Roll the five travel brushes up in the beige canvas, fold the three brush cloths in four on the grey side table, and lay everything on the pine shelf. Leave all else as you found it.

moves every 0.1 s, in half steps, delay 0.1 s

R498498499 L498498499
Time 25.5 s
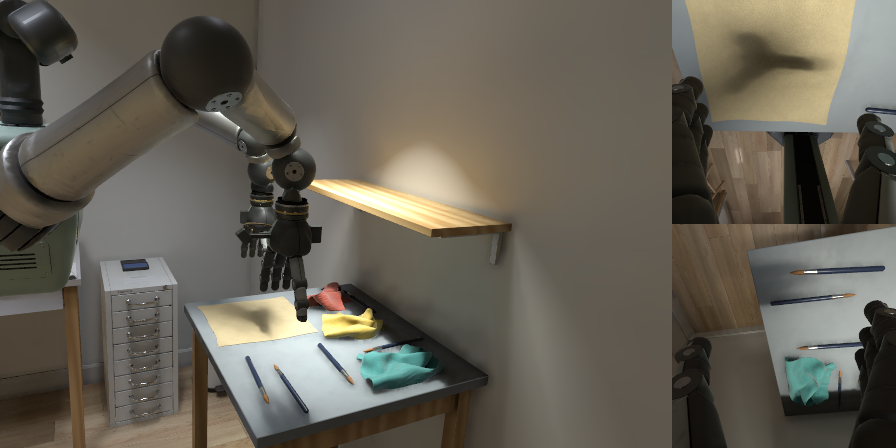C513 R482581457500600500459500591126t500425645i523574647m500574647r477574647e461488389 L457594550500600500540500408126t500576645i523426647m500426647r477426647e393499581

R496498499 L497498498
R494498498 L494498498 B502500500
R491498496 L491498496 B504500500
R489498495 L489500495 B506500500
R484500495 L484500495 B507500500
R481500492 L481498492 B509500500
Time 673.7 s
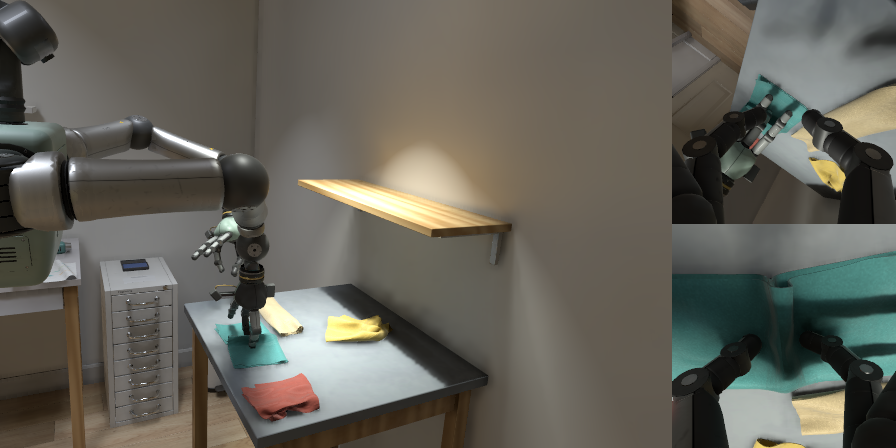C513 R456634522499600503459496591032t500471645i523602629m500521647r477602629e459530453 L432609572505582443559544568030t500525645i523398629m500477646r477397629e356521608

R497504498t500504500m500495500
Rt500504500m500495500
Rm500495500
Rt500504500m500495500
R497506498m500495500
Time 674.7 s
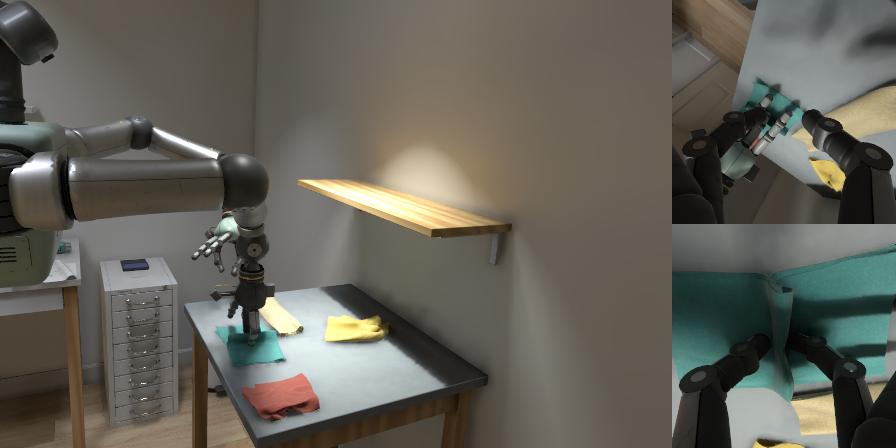C513 R456633523499600504459496591011t500479645i523602629m500508647r477602629e459530453 L432609572505582443559544568030t500525645i523398629m500477646r477397629e356521608

R498506496t500505500m500495500
Rm500495500
Rt500504500m500496500
Rt500504500
Rt500505500m500499500
R498504496t500509497i500499502m500486493r500499501
Rt500519491i500497503m500472482r500497503
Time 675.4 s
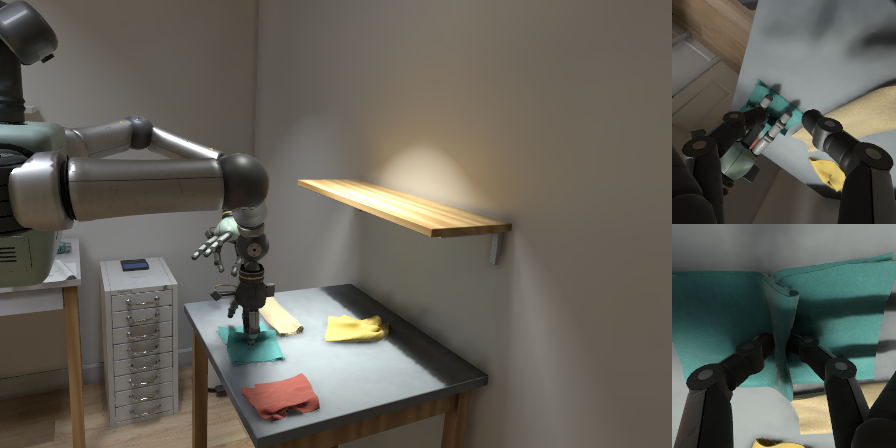C513 R456633523499600504459496591002t500484645i523602629m500503647r477602629e460530453 L432609572505582443559544568030t500525645i523398629m500477646r477397629e356521608

Rt500526486i500494505m500462472r500495504
Ri500494505r500494505
Ri500494505r500494505
R498506496i500494505r500494505
Ri500493505r500493505
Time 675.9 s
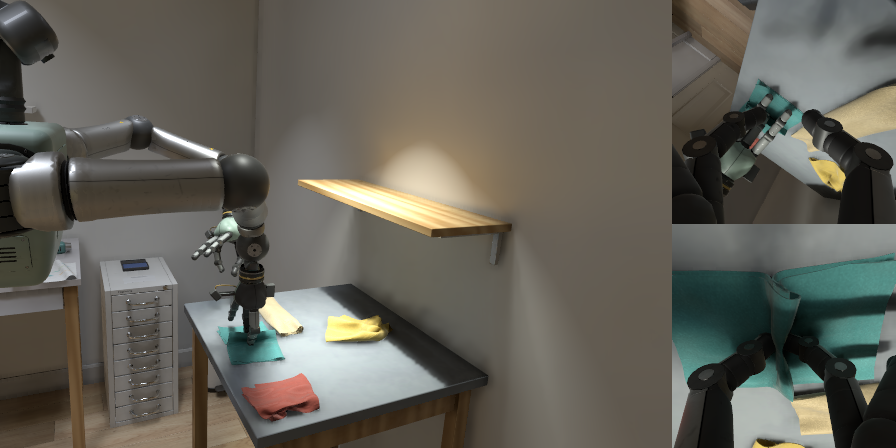C513 R456633522499600504459496591000t500485645i523596635m500503647r477596634e460530453 L432609572505582443559544568030t500525645i523398629m500477646r477397629e356521608

Ri500493505r500493504
Ri500493504r500493504
R497504498i500493504r500493504
Ri500494503r500494504
Ri500494503r500494503
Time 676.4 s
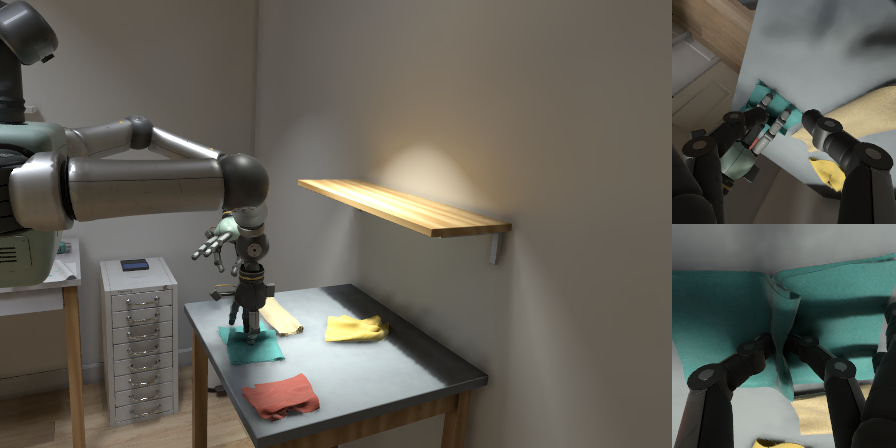C513 R456633522499600504459496591000t500485645i523587641m500503647r477587640e460530453 L432609572505582443559544568030t500525645i523398629m500477646r477397629e356521608

R498506496i500494503r500494503
Ri500495503r500494503
Ri500496502
R498504496
Ri500499500
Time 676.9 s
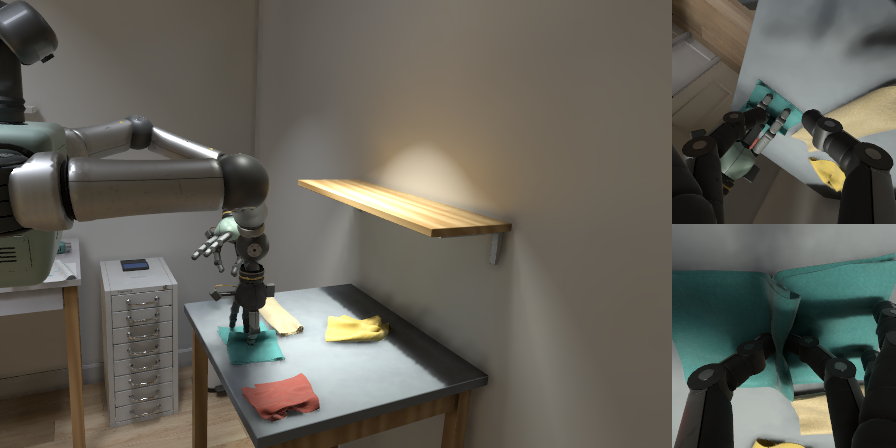C513 R456633522499600504459496591000t500485645i523578645m500503647r477578645e460530453 L432609572505582443559544568030t500525645i523398629m500477646r477397629e356521608

Ri500499500
R498506496
hold
hold
R497504498
hold
R498506496
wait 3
R498488499497500501500
R497476498494498498500
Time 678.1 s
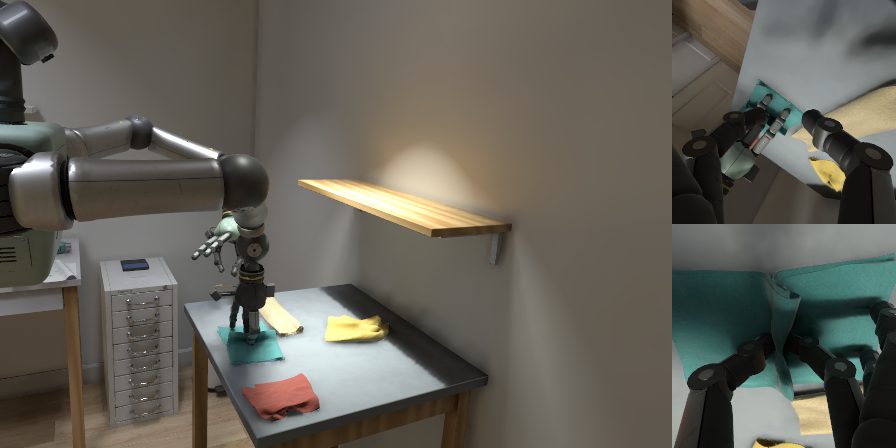C513 R456633522499600504459496591000t500485645i523577645m500503646r477578645e460530453 L432609572505582443559544568030t500525645i523398629m500477646r477397629e356521608

R498462499492498497500
R499450497492498497500
R502444497495498497500
R501444496497498498500
R506442494e489448502
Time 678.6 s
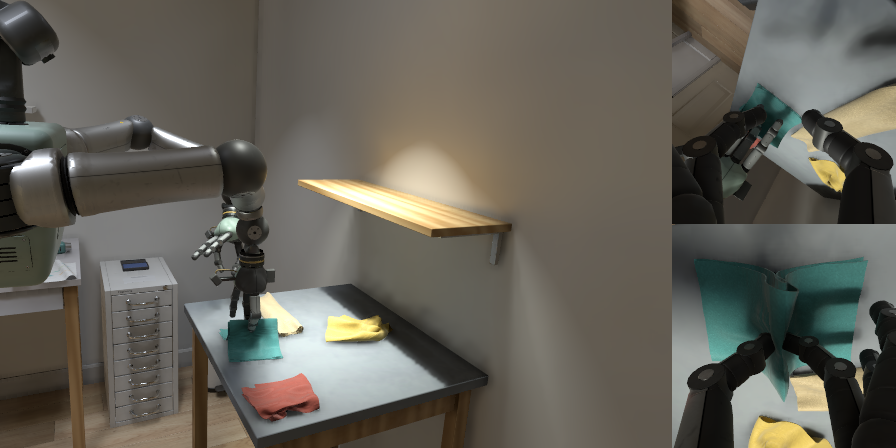C513 R456623522501600498458502591000t500485645i523577645m500503646r477578645e458524456 L432609572505582443559544568030t500525645i523398629m500477646r477397629e356521608

R512442493502500501500e490440493
R517444489503500502500
R521450485503500502500
R525466483505500503500
R531476482505500503500
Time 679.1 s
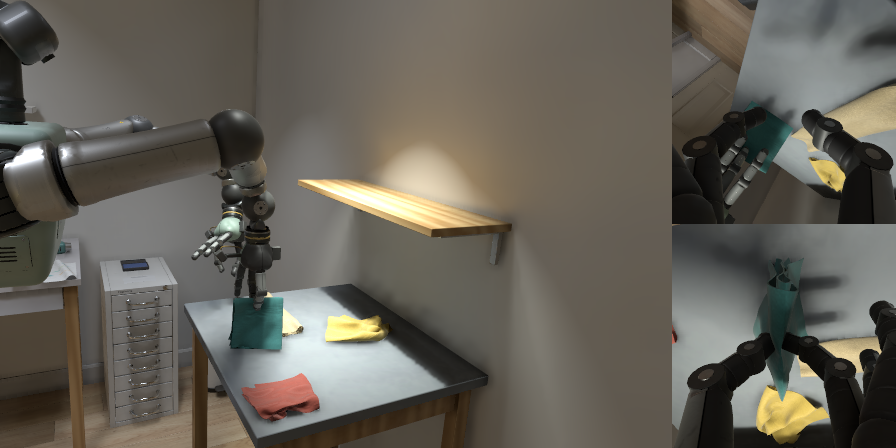C513 R460609521500600499457501590000t500485645i523577645m500503646r477578645e457511452 L432609572505582443559544568030t500525645i523398629m500477646r477397629e356521608

R539484477507500504500
R544486474508502503500
R549490470508502503500
R551492469509500504500
R552494472511500505500
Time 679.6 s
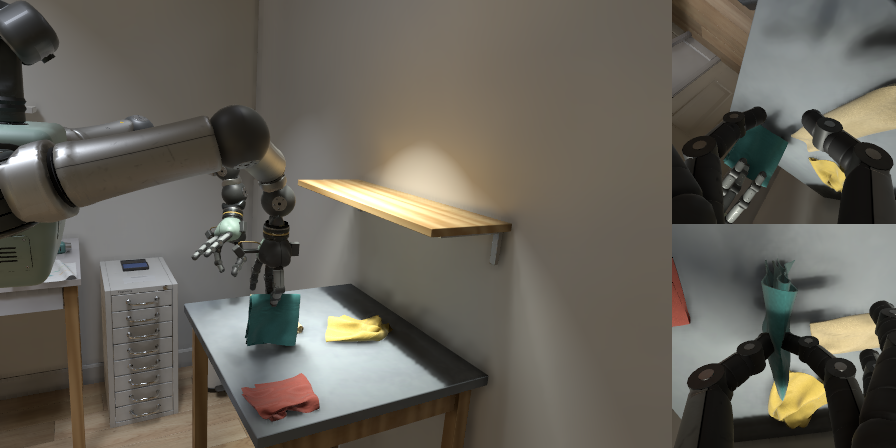C513 R469604516497600505458495590000t500485645i523577645m500503647r477578645e460510441 L432609572505582443559544568030t500525645i523398629m500477646r477397629e356521608

R551496473511500505500
R549498477513500506500
R548500478514500507500
R545502479517500506500
R545502482519500508500
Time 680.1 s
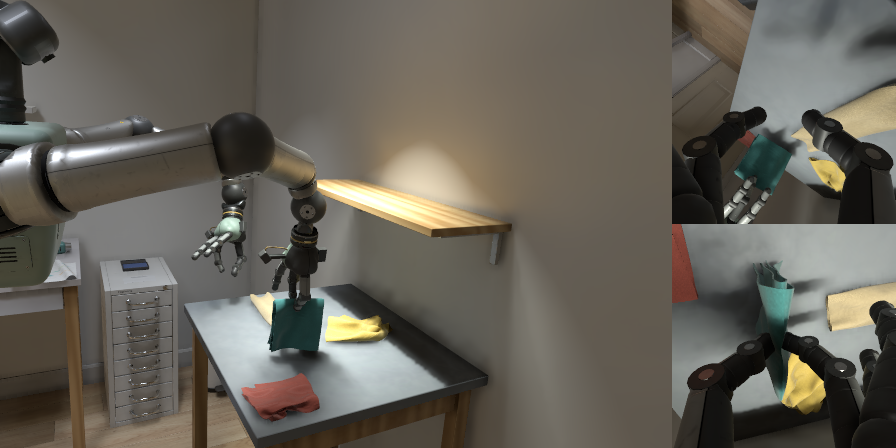C513 R484603510492598516458482589000t500485645i523577645m500503647r477578645e464513430 L432609572505582443559544568030t500525645i523398629m500477646r477397629e356521608

R541504484516500508500
R535504487514500507500
R527502491514500504500
R520502491512502503500
hold
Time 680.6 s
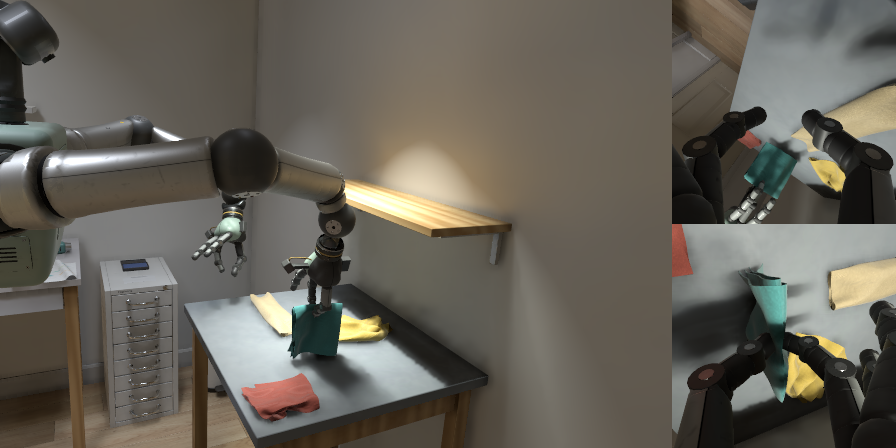C513 R495604506485594531460465585000t500485645i523577645m500503647r477578645e466518422 L432609572505582443559544568030t500525645i523398629m500477646r477397629e356521608

R502500497502500501500
R498498499
hold
hold
hold
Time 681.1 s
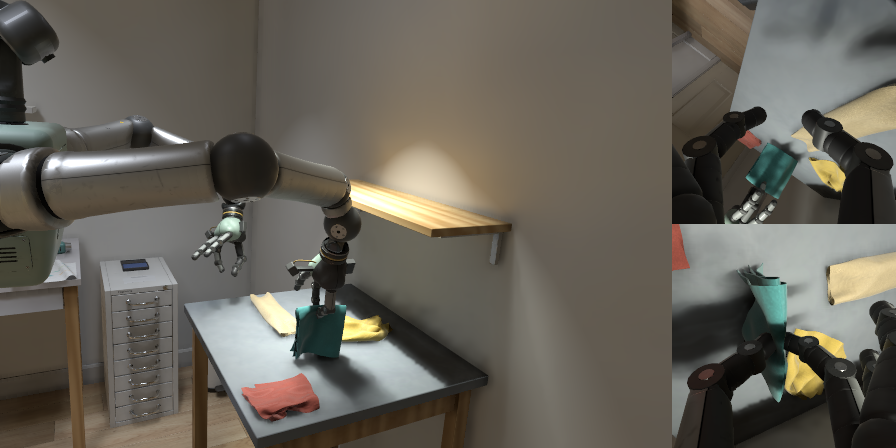C513 R497605506484593534461462584000t500485645i523577645m500503647r477578645e466520421 L432609572505582443559544568030t500525645i523398629m500477646r477397629e356521608

hold
hold
hold
hold
hold
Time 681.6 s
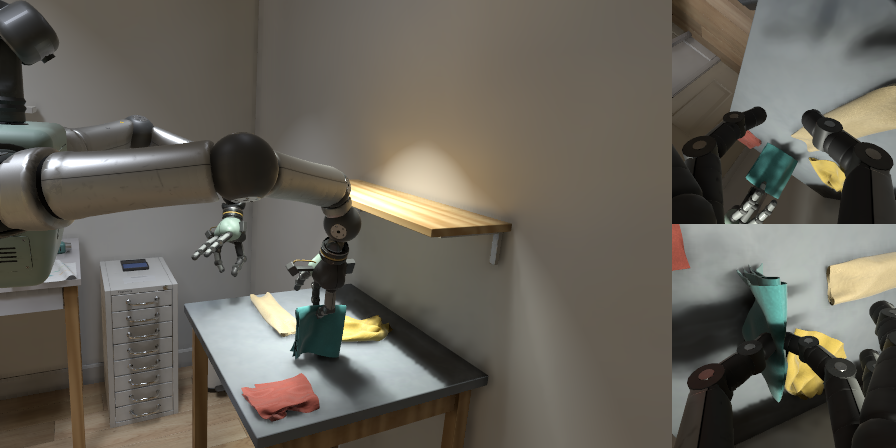C513 R497605506484593534461462584000t500485645i523577645m500503647r477578645e466520420 L432609572505582443559544568030t500525645i523398629m500477646r477397629e356521608

hold
hold
hold
R499500497503500502500
R501500496509500504500
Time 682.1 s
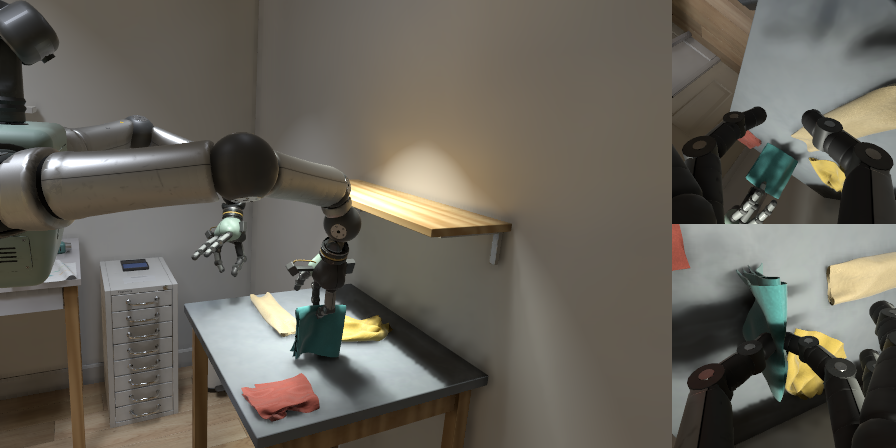C513 R497605506484593534461462584000t500485645i523577645m500503647r477578645e466520420 L432609572505582443559544568030t500525645i523398629m500477646r477397629e356521608

R504504491513498506500
R506508487514498507500
R510510485516500508500
R509512482516500508500
R510512480517498506500
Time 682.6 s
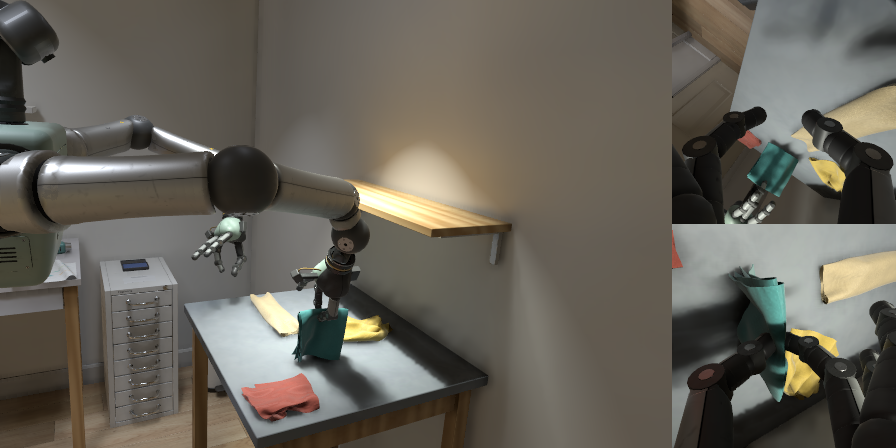C513 R498606504478587544463451579000t500485645i523577645m500503647r477578645e467524414 L432609572505582443559544568030t500525645i523398629m500477646r477397629e356521608

R510516478517500506500
R512518474517500506500
R515524469516500508500
R516528465516500508500
R517532463516500508500
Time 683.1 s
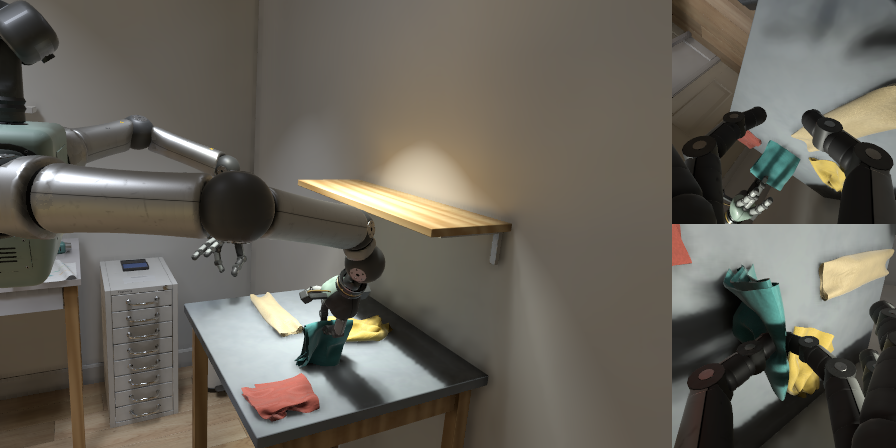C513 R502611498472577557466437570000t500485644i523577645m500503647r477578645e467532407 L432609572505582443559544568030t500525645i523398629m500477646r477397629e356521608

R518532462513500506500
R517530463509502504500
R516528465508502503500
R514528464506500502500
R516526465504500501500
